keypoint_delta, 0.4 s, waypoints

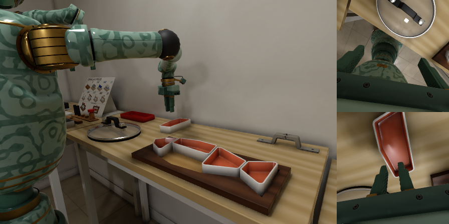R -6 205 943, 0 100 -1, 65 -1 -76, 22. L -377 -22 876, 0 100 0, 92 0 -39, 110. Base. Camera 309, -2 23 97, 100 7 0

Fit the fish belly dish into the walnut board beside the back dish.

R491537523496500497508500509 L500500500 B500500500
